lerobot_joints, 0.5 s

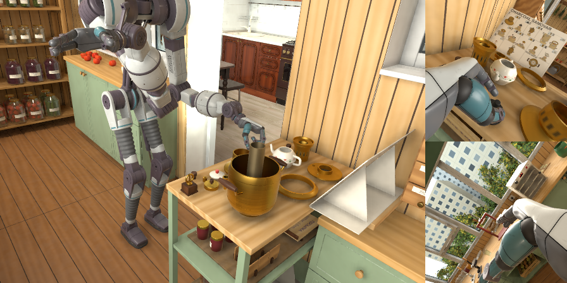R joints 41 -21 29 137 -62 -56 99, 526 -537 561, 81 -59 -3, -59 -80 -8, 119, tips 21 -14 152, 30 130 154, 6 130 154. L joints 2 12 -2 107 17 -33 62, 628 202 45, 51 -63 -58, -78 -63 0, 17, tips 22 -32 154, 23 -84 155, 8 -54 93. Torso joints 540. Base. Camera 1365 -955 708, -59 68 -43, 74 67 5
{"right_j1.pos": 40.9, "right_j2.pos": -20.7, "right_j3.pos": 28.7, "right_j4.pos": 137.3, "right_j5.pos": -62.5, "right_j6.pos": -55.9, "right_j7.pos": 98.9, "right_grip.pos": 100, "right_thumb_x.pos": 21.4, "right_thumb_y.pos": -13.7, "right_thumb_z.pos": 151.9, "right_index_x.pos": 29.9, "right_index_y.pos": 129.6, "right_index_z.pos": 153.6, "right_middle_x.pos": 5.8, "right_middle_y.pos": 130.3, "right_middle_z.pos": 154.5, "left_j1.pos": 2.4, "left_j2.pos": 12.4, "left_j3.pos": -1.8, "left_j4.pos": 107.4, "left_j5.pos": 16.6, "left_j6.pos": -33.1, "left_j7.pos": 61.6, "left_grip.pos": 14, "left_thumb_x.pos": 21.7, "left_thumb_y.pos": -31.6, "left_thumb_z.pos": 153.5, "left_index_x.pos": 23.0, "left_index_y.pos": -84.0, "left_index_z.pos": 154.9, "left_middle_x.pos": 8.5, "left_middle_y.pos": -54.3, "left_middle_z.pos": 93.1, "t1.pos": 539.8, "forward.pos": 0.0, "left.pos": 0.0, "turn_left.pos": 0.0}

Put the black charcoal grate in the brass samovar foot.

{"right_j1.pos": 40.8, "right_j2.pos": -20.7, "right_j3.pos": 28.8, "right_j4.pos": 137.2, "right_j5.pos": -62.5, "right_j6.pos": -55.9, "right_j7.pos": 99.0, "right_grip.pos": 100, "right_thumb_x.pos": 21.2, "right_thumb_y.pos": -13.5, "right_thumb_z.pos": 151.9, "right_index_x.pos": 30.0, "right_index_y.pos": 129.5, "right_index_z.pos": 153.6, "right_middle_x.pos": 5.7, "right_middle_y.pos": 130.2, "right_middle_z.pos": 154.5, "left_j1.pos": 2.5, "left_j2.pos": 12.7, "left_j3.pos": -2.5, "left_j4.pos": 106.8, "left_j5.pos": 15.8, "left_j6.pos": -32.7, "left_j7.pos": 62.6, "left_grip.pos": 3, "left_thumb_x.pos": 21.8, "left_thumb_y.pos": -41.2, "left_thumb_z.pos": 153.6, "left_index_x.pos": 24.3, "left_index_y.pos": -74.4, "left_index_z.pos": 155.0, "left_middle_x.pos": 8.4, "left_middle_y.pos": -54.3, "left_middle_z.pos": 93.2, "t1.pos": 539.8, "forward.pos": 0.1, "left.pos": -0.1, "turn_left.pos": 0.0}
